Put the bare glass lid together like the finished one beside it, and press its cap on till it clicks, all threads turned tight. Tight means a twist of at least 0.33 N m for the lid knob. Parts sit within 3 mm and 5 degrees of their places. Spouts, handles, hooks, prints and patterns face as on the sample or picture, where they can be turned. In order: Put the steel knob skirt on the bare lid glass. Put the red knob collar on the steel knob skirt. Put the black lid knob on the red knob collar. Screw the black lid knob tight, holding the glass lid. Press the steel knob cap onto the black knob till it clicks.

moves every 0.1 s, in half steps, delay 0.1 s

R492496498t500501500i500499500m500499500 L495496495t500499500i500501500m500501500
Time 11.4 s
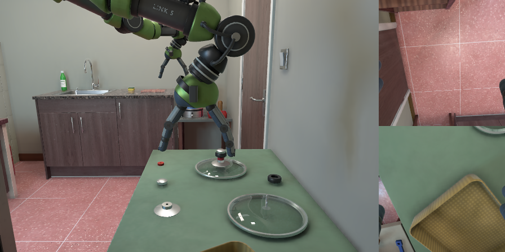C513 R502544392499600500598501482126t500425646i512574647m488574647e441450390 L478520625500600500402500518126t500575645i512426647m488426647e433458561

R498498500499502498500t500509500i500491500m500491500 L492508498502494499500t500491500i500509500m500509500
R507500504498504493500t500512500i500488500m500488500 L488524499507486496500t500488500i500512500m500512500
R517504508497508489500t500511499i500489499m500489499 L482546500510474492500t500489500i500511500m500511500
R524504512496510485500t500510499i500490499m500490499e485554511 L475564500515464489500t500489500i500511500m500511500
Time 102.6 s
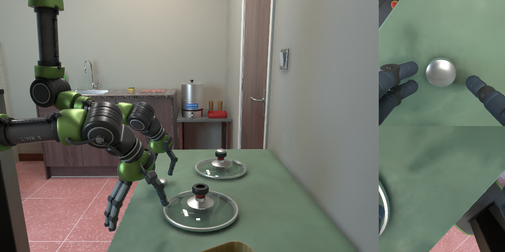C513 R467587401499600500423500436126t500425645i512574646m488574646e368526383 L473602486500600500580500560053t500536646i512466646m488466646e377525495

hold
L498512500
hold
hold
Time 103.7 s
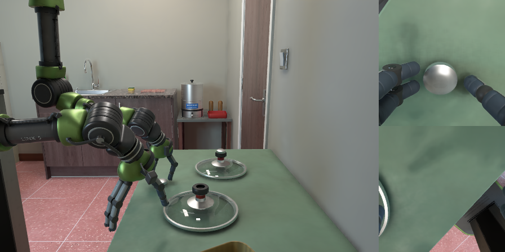C513 R468587401499600500423500436126t500425645i512574646m488574646e368526383 L473605485500600500579500561046t500532646i512469646m488470646e378525495

Lt500495500i500505500m500505500
Lt500495500i500505500
Lt500495500i500505500m500504500
Lt500495500i500505500m500504500
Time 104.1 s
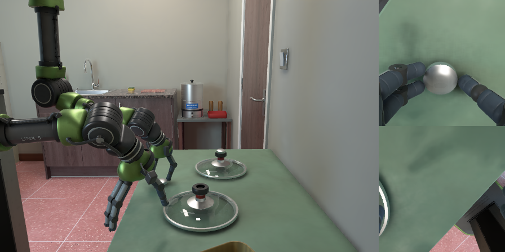C513 R468587401499600500423500436126t500425645i512574646m488574646e368526383 L473605485500600500579499561035t500526646i512475646m488474646e378525495

Lt500499500i500499500m500504500
L498496500t500497499i500502500m500501500
L501484496500502500500t500493498i500505499m500504499
L507468487t500490497i500507498m500506498
L519450472500504500500t500493498m500505499
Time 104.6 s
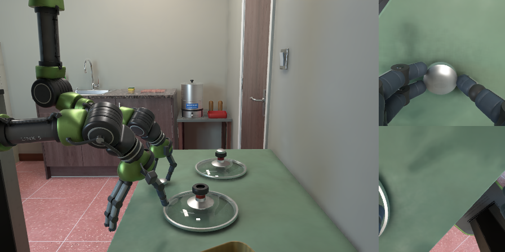C513 R468587401499600500423500436126t500425645i512574646m488574646e368526383 L473604485500600500579499561032t500524646i512476647m488476647e378525495

L532438452500504500500t500493498m500506498
L547432431500506500500
L559430416500506500500t500492498
L566434405500506502500
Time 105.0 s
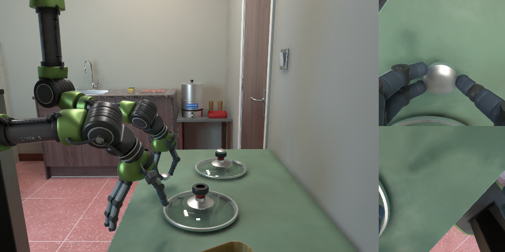C513 R467587401499600500423500436126t500425645i512574646m488574646e368526383 L478595478501600501581499559031t500524645i512476646m488476646e384526494

L569436399i500507499
L572440396
L572442396i500507498
L573446394m500507499
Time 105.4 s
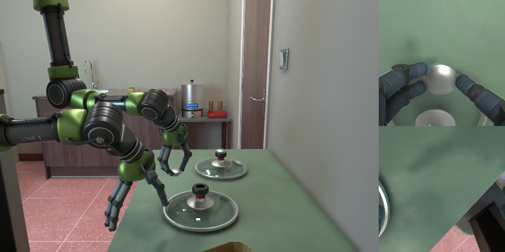C513 R468587401499600500423500436126t500425645i512574646m488574646e368526383 L489585463500600501582500557031t500524645i512476647m488476646e399525487

L573452394t500491498
L570468399498498500500i500507498
L563486410t500491497i500508498m500507498
L547510435500496498500
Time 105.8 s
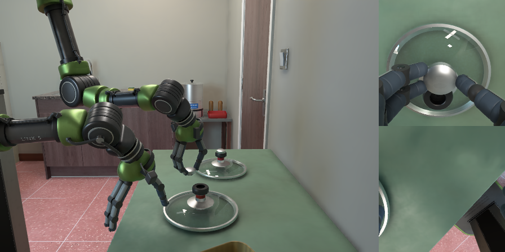C513 R468587401499600500423500436126t500425645i512574646m488574646e368526383 L501579446500600501582500558031t500524646i512476647m488476647e413521478

L529526458
L513526480t500491497m500508498
L504516493498500500500
hold
